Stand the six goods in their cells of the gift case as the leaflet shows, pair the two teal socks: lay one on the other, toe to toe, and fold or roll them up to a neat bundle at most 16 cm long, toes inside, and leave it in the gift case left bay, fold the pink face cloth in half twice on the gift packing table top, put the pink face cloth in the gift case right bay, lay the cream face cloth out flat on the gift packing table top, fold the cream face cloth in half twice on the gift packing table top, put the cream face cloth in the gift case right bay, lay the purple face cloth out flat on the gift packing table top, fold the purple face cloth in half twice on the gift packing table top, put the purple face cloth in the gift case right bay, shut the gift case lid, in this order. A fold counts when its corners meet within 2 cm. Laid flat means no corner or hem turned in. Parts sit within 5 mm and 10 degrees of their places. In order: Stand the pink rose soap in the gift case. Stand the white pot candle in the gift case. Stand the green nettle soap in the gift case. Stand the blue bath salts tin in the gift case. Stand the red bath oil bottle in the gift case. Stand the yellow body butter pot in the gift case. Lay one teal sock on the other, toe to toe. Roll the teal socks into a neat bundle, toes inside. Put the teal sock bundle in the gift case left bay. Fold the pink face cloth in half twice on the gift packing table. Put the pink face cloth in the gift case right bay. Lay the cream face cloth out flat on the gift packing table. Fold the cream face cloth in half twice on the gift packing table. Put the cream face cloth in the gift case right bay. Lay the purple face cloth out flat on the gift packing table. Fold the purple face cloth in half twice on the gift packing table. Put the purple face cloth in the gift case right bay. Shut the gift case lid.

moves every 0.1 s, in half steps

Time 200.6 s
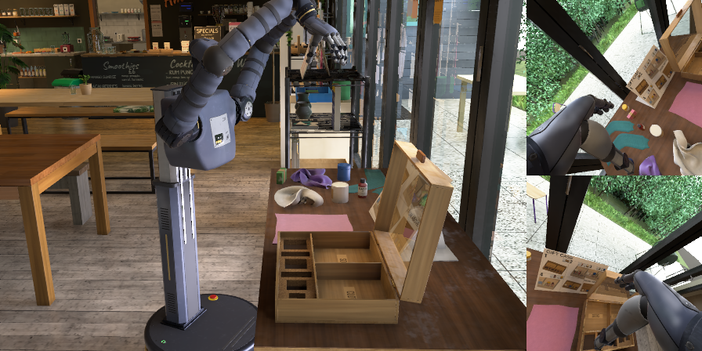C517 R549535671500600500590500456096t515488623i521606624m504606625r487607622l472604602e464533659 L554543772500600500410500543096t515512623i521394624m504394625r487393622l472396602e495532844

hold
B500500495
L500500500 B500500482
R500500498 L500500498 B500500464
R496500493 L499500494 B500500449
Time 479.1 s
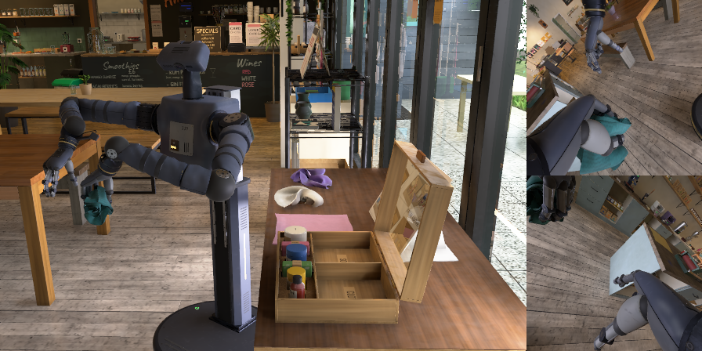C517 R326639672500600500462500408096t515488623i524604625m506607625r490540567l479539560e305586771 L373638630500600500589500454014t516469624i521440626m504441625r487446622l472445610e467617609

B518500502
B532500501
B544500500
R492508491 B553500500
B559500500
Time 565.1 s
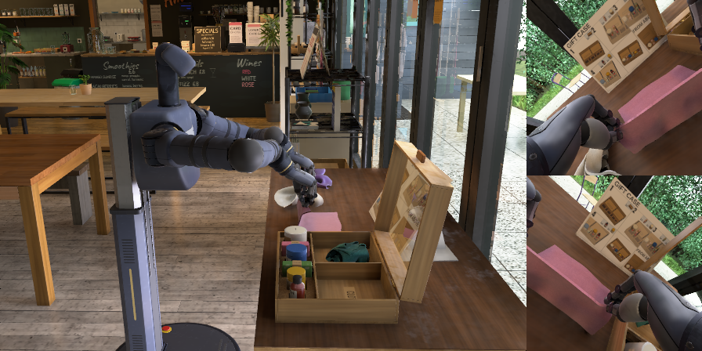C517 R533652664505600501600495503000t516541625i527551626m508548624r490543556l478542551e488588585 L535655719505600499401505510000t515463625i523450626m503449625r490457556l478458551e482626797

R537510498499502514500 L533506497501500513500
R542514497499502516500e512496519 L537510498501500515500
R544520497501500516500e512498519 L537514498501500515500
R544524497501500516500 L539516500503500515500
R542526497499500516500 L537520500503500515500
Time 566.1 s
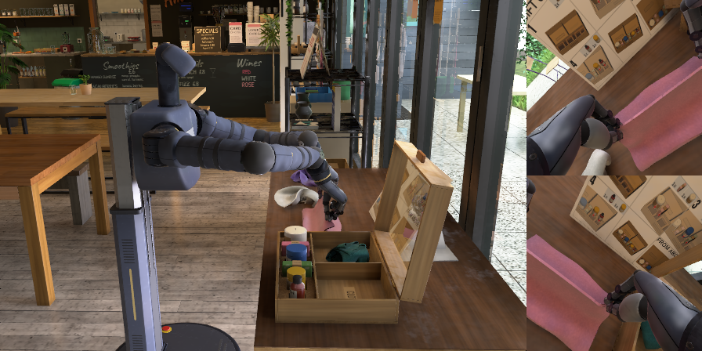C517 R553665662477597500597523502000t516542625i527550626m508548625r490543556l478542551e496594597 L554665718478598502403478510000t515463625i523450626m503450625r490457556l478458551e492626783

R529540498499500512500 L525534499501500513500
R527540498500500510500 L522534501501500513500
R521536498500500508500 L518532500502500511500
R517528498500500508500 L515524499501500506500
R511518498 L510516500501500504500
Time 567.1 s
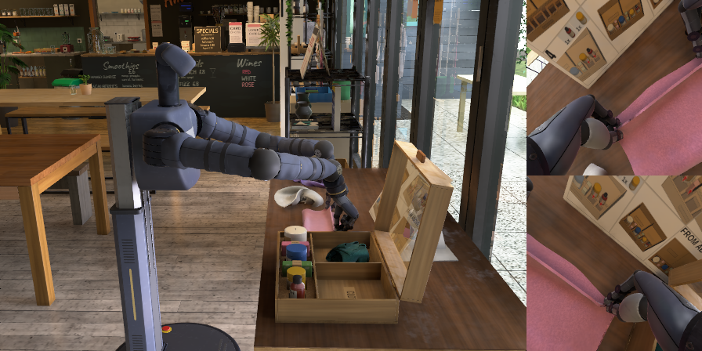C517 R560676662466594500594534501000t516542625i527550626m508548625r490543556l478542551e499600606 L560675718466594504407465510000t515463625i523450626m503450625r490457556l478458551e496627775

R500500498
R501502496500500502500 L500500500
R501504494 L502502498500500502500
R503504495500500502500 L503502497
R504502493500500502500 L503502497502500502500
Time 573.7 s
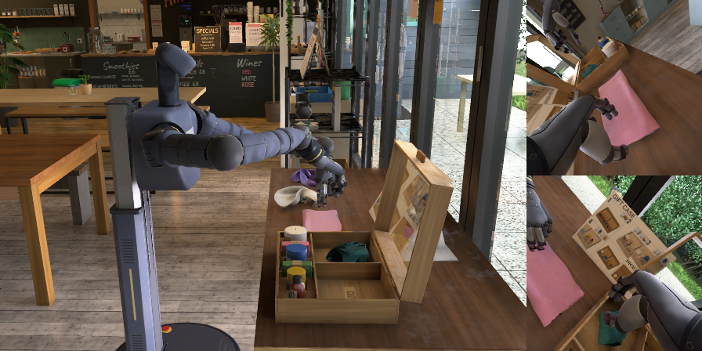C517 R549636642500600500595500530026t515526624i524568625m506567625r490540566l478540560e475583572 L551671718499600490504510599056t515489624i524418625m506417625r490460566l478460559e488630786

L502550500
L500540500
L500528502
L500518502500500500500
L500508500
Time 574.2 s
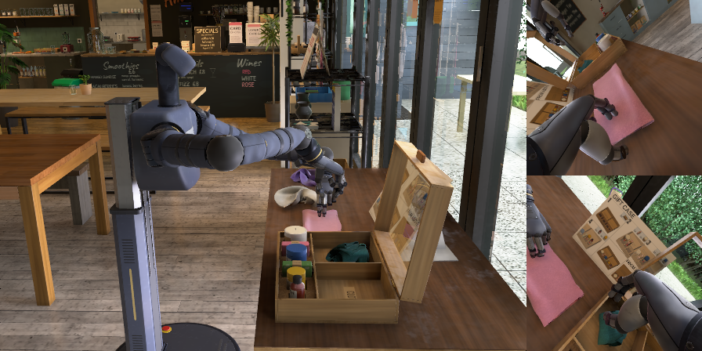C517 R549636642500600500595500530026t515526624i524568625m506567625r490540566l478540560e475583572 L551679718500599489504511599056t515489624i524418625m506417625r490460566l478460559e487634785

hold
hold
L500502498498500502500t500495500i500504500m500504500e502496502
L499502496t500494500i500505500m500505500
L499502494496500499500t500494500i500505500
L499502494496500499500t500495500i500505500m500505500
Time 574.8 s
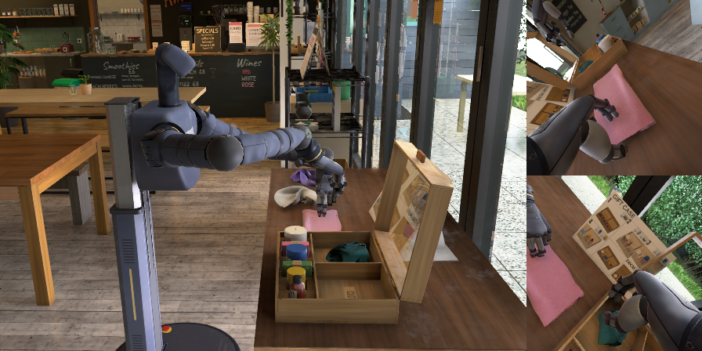C517 R549636642500600500595500530026t515526624i524568625m506567625r490540566l478540560e475583572 L551679717500599488504512599049t515485624i524422625m506421625r490460566l478460559e487633785

L499502494t500496500i500505500m500505500
L499502494496500501500t500496500i500505500
L499502494496500501500t500496500i500505500m500504500
L499502494496500501500t500496500i500505500m500504500
L497502493496500501500t500495500i500505500m500504500
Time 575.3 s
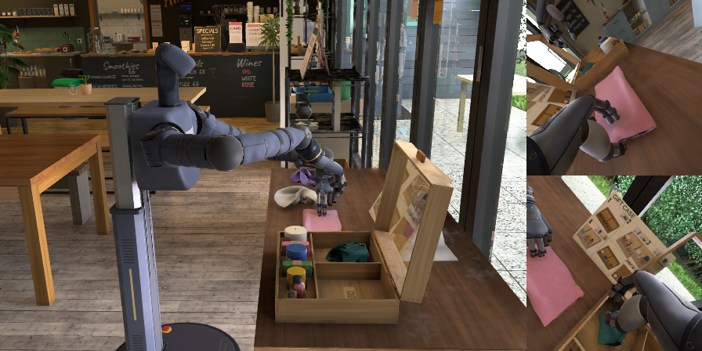C517 R549636642500600500595500530026t515526624i524568625m506567625r490540566l478540560e475583572 L551679715499599485503515599038t515482625i524429625m506428625r490460566l478460559e487634784

L497502493494500501500t500495500i500505500m500504500
L499502494494500501500t500495500i500505500m500504500
L500502492494500501500t500495500i500505500m500504500
L500502492494500501500t500494500i500505500m500504500
L499502494492500500500t500494500i500505500m500504500
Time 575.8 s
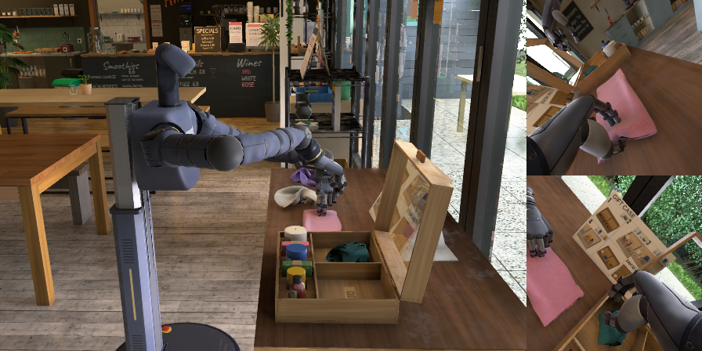C517 R549636642500600500595500530026t515526624i524568625m506567625r490540566l478540560e475583572 L551679714499598480503520598027t515477625i524436626m506434625r490460566l478460559e486635784

L499502496490500500500t500494500i500505500m500504500
L499502496490500500500t500494500i500506500m500504500
L499502496488500499500t500494500i500506500m500505500
L501502496488500499500t500494500i500506500
L500502498492500500500t500494499i500506499m500505500
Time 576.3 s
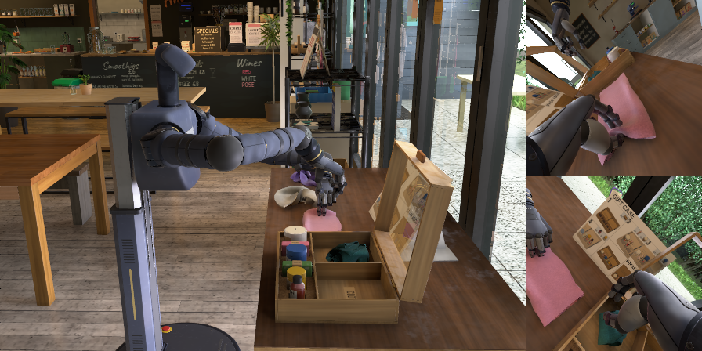C517 R549636642500600500595500530026t515526624i524568625m506567625r490540566l478540560e475583572 L551679712499596472503528596013t515469625i524443626m506440625r490460566l478460559e485638783

Lt500494499i500507499m500505500
Lt500494500i499507499m500505500
L500500500m500505500
L500500500t500493500i499502499m500506500
Lt501497499m500506499
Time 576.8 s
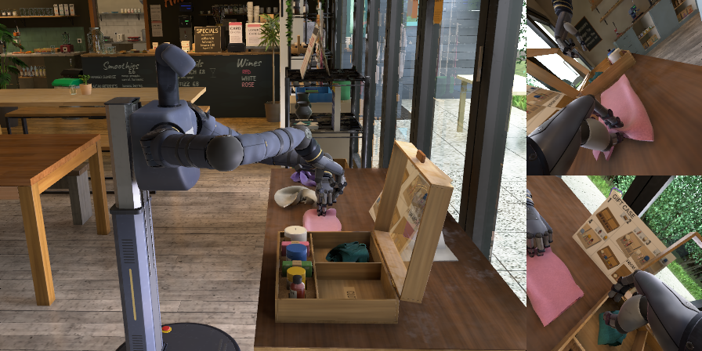C517 R549636642500600500595500530026t515526624i524568625m506567625r490540566l478540560e475583572 L551679712499595469503531595005t514466626i524448626m506445627r490460566l478460559e485638783

Lm500508499
Lt501491498i499504499m500504498
Lt502482495i498507497m499506496r500500499l501500499
Lt503475492i497510496m499509494r500500497l501500497
Lt503472490i496513495m498512493
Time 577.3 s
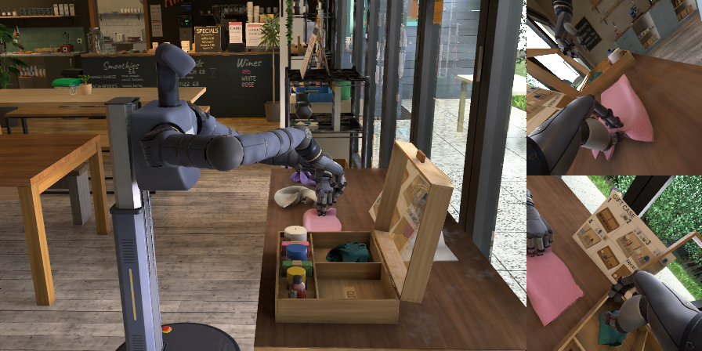C517 R549636642500600500595500530026t515526624i524568625m506567625r490540566l478540560e475583572 L551679712499595469503531595003t514465625i524448626m507446626r490460565l479460558e485638783

Lr500500497
Lr500500497l500500498
Ll500500498
Lm501512494r500500497l500499498
L500500498r500500497l500499498
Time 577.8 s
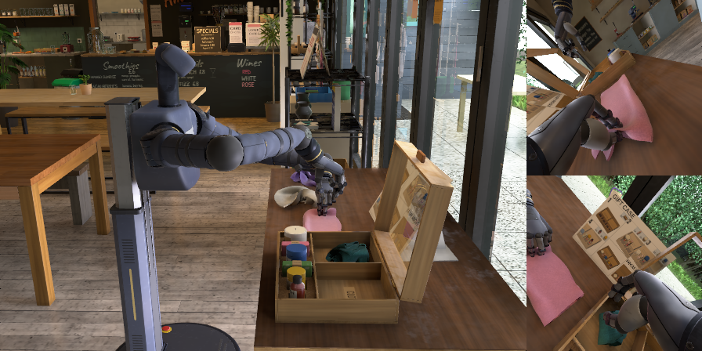C517 R549636642500600500595500530026t515526624i524568625m506567625r490540566l478540560e475583572 L551679712499595469503531595002t513465625i523448626m504447626r490460560l479460554e485638783

L501496496502500500500l500499498
L500490492506500499500r500499498l500499498
L501482488506500499500l500499498
L499476485508500500500r499499499
L499476484508500500500r499499499
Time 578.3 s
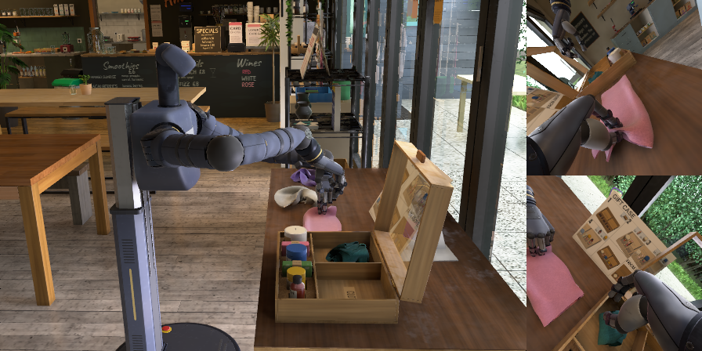C517 R549636642500600500595500530026t515526624i524568625m506567625r490540566l478540560e475583572 L551675710499597474503526597002t514465625i523448626m505447626r490459557l478458551e486636783

L499478484508500500500
L499482487506500499500r500499499
L500486492504500499500r500499499
L499492494
Lr500499499
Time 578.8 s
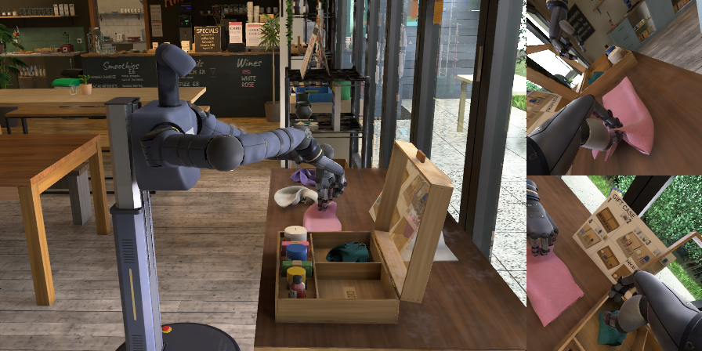C517 R549636642500600500595500530026t515526624i524568625m506567625r490540566l478540560e475583572 L550671707500598479503521598002t514465626i523449626m505447626r490458556l478458551e488634782

hold
L500498500
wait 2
L499496496502500500500
L500492492504500501500
L498486483508500500500
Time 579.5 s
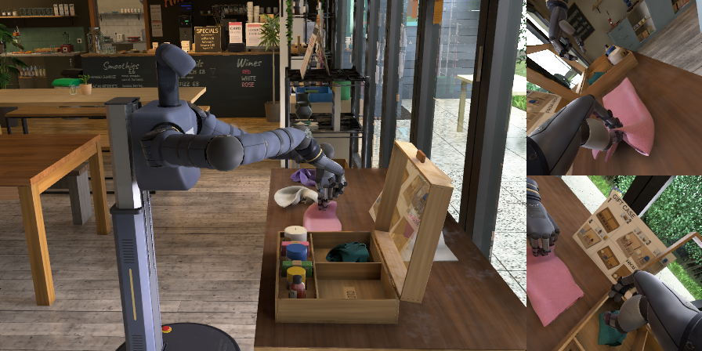C517 R549636642500600500595500530026t515526624i524568625m506567625r490540566l478540560e475583572 L550670706499598480503520598002t514465626i523449626m505447626r490457556l478458551e489633781

L497482475510500500500
L497478469512500501500
L498476463513500499500
L497480458515500499500e524474474
L497484456515498499500
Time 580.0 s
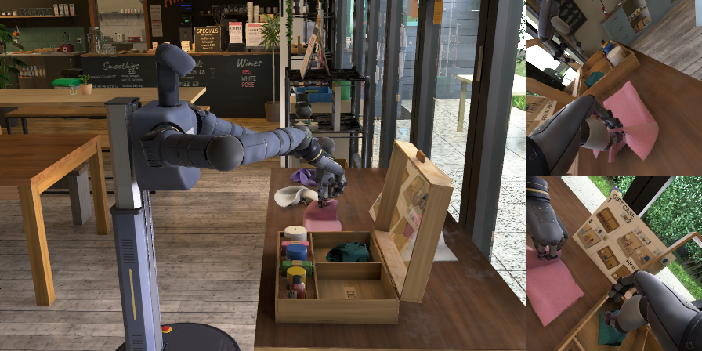C517 R549636642500600500595500530026t515526624i524568625m506567625r490540566l478540560e475583572 L550665698500600492503508600002t514465626i523449626m505447626r490457556l478458551e495628776

L496488454515498499500
L496490454515498499500
L496496454515498499500
L496500454515498499500
L496506454515498499500
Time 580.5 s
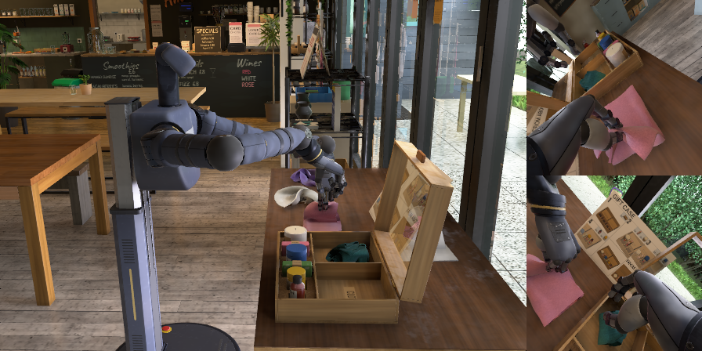C517 R549636642500600500595500530026t515526624i524568625m506567625r490540566l478540560e475583572 L549663686500600506501494600002t514465626i523449626m505447626r490457556l478458551e500624765

L497508456515498499500
L496510462512498501500
L497508469510500500500
L499506477508500500500
L499504485
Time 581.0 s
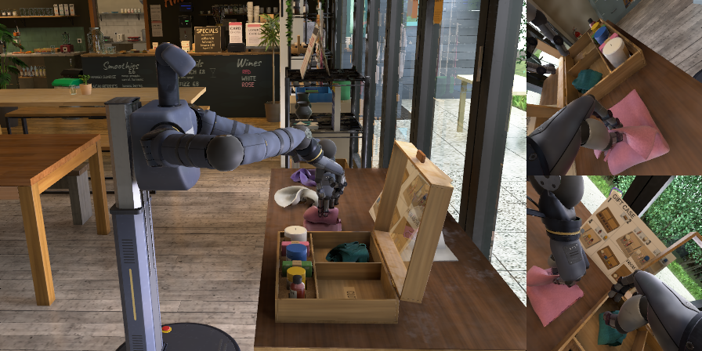C517 R549636642500600500595500530026t515526624i524568625m506567625r490540566l478540560e475583572 L548666676500599517500483599002t514466626i523449626m505448626r490457556l478458551e503621754

L499502494
hold
hold
hold
hold
L498502498502500500500
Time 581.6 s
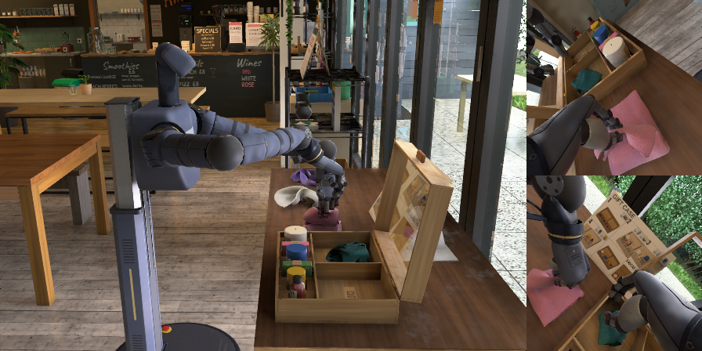C517 R549636642500600500595500530026t515526624i524568625m506567625r490540566l478540560e475583572 L548666676500599517500483599002t514466626i523449626m505448626r490457556l478458551e503621753

L498502498504500499500
L499504496506500499500
L499504494508500500500
L500506490508500500500
L498508489510500500500
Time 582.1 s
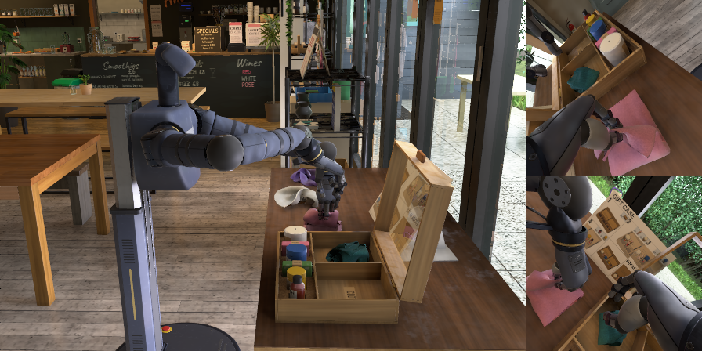C517 R549636642500600500595500530026t515526624i524568625m506567625r490540566l478540560e475583572 L548667674500597524500476597002t514466626i523450626m505448626r490457556l478458551e504620750

L498510489510500500500
L500508490510500500500
L500508490510500500500
L498508489510500500500
L498508491511500498500
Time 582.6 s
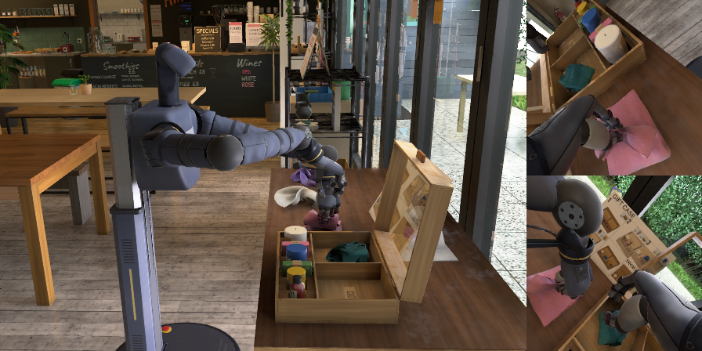C517 R549636642500600500595500530026t515526624i524568625m506567625r490540566l478540560e475583572 L547670672500594533500467594002t514466626i522450626m505448626r490457556l478458551e505618743

L498508491511500498500
L499508494510500500500
L499508494510500500500
L499508494510500500500e503484476
L497508493510500500500e503482478
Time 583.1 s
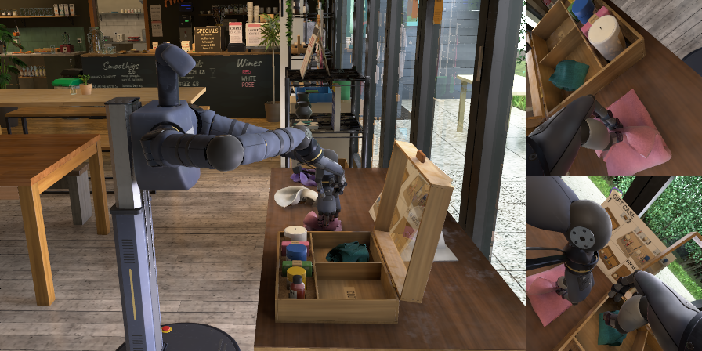C517 R549636642500600500595500530026t515526624i524568625m506567625r490540566l478540560e475583572 L547672670500591542500458591002t514466626i522450626m505448625r490457556l478458551e505616736

L499506494508500500500e502484480
L499506496508500500500e500488482
L500504498e501492486
L500502498
L498502498502500500500
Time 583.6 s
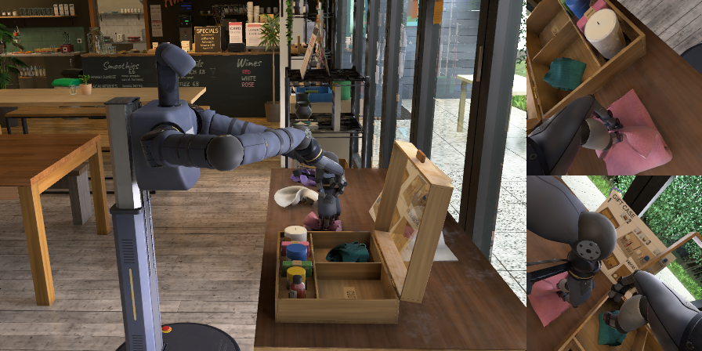C517 R549636642500600500595500530026t515526624i524568625m506567625r490540566l478540560e475583572 L547673669500589547500453589002t514466626i522450626m505448625r490457556l478458551e505613732

L498500500
hold
hold
hold
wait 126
R498498491500498500500
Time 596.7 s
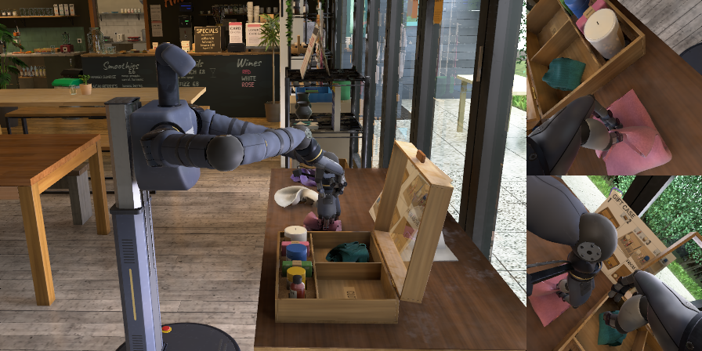C517 R549636642500600500595500531026t515526624i524568625m506567625r490540566l478540560e475583572 L547673669500588547500453588002t513466626i522450626m505448625r490457556l478458551e505613732

R494496482500494500500
R490496469500492500500 L500498500498500500500
R487494458500490500500 L500494498e503488505
R485492448500488500500 L500490498496500499500e504486509
R484492443500486500500 L500484498494500499500e506486511
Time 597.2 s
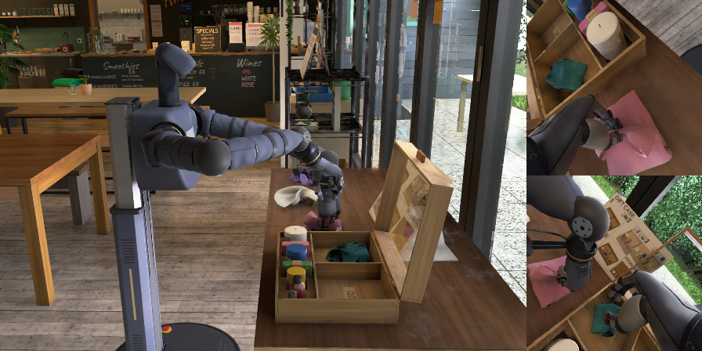C517 R546634631500600500592500539026t515526624i524568625m506567625r490540566l478540560e468584566 L547672669500589545500455589002t513466626i522450626m505448625r490457556l478458551e505612733

R485494448500486500500 L498482498492500500500
R488494459500488500500 L499482496492500500500
R492496472500492500500 L499490487
R494498482 L500500482
R498500491500498500500 L500508482
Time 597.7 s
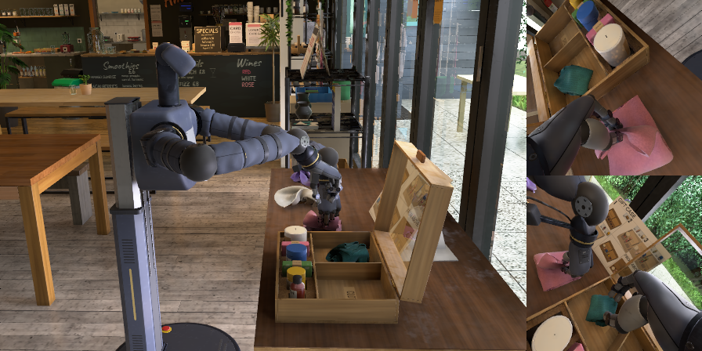C517 R544633623501600500589499546026t515526624i524568625m506567625r490540566l478540560e460586561 L547669666500591541500459591002t513466626i522450626m505448625r490457556l478458551e506610733

L499514484502500500500
R500498500 L499516487504500501500
L500514492
L499508496502500498500
L498504498502500498500
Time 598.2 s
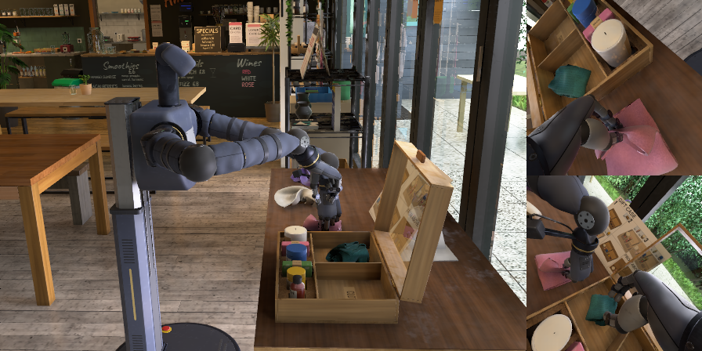C517 R544633622500600500588499547026t515526624i524568625m506567625r490540566l478540560e460586560 L547673663500590543500457590002t513466626i522450626m505448625r490457556l478458551e505612728

L500502498
hold
hold
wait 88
L500500500496500501500t504474491i498510496m500509495
L500500500492500500500t503485495i500502499m501501498r500500503l501501502
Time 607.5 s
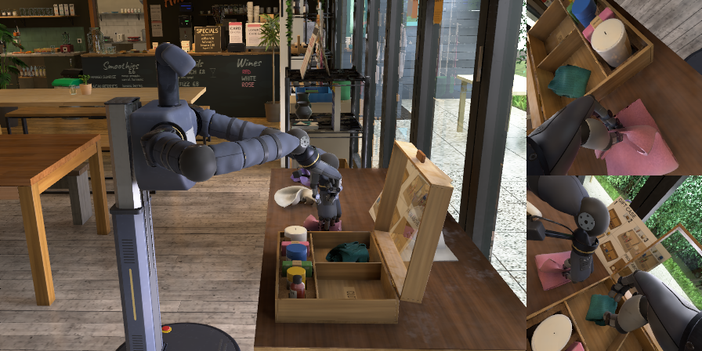C517 R544633622500600500588499547026t515526624i524568625m506567625r490540566l478540560e460586560 L547673663500590543500457590002t513466626i522450626m506448625r490457556l478458551e504612728

L500500500490500500500t502500498i501489501m501490500r500501504l501502505
R500500502 L500500500488500499500t501507499i501484501m500485500r500502508
L500500498485500501500t501509499i501483499m500485500r500501504l500501504e503504525
L498498498485500501500t500510500m500491500
L500498498486500499500t500504500i500496499m500498500r500500502l500500502
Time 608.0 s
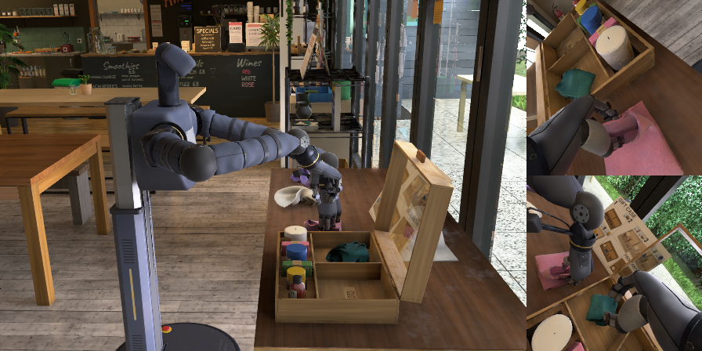C517 R544633623500600500588499547026t515526624i524568625m506567625r490540566l478540560e460586560 L547673662500595532500468595026t515473624i524433625m507432625r490459562l479460557e505613734

L500498498486500499500
L500496500487500501500t500499500l500500502
L500494498489500502500r500500502
L498494500494500501500
L498494500496500499500l500500501
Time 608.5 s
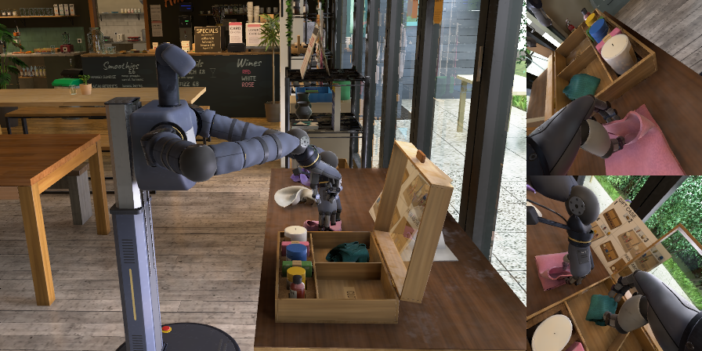C517 R544633623500600500588499547026t515526624i524568625m506567625r490540566l478540560e460586560 L547672661500598522500478598026t515474624i524432625m506433625r490459565l478460559e505616739

hold
hold
hold
L500496500498500500500
L500492500r500501500
L500486502496500501500e504490509
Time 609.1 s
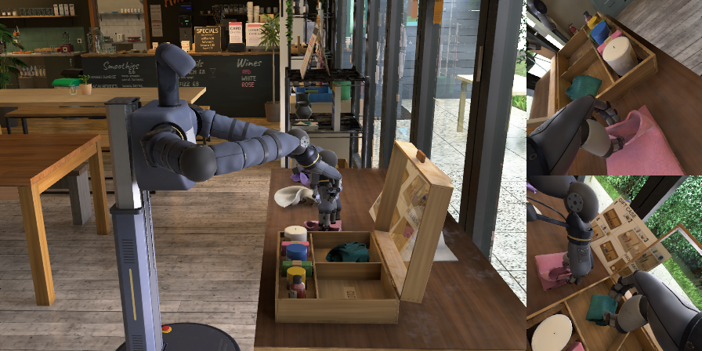C517 R544633623500600500588499547026t515526624i524568625m506567625r490540566l478540560e460586560 L547671661500598520500480598026t515474624i524432625m506433625r490459566l478460559e505616740

Re502492502 L500480502494500501500
L499474504494500501500
L499472506492500500500
L498474508490500500500
L498476508490500500500
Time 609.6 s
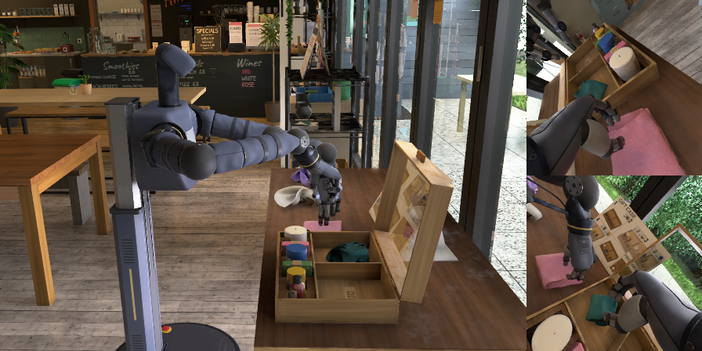C517 R544633623501600500588499547026t515526624i524568625m506567625r490540566l478540560e460585561 L547664662500599513500487599026t515474624i524432625m506433625r490460566l478460559e506614745

L500480508492500500500
L501484506492500500500
L501490504
L500494502
L500496500498500500500
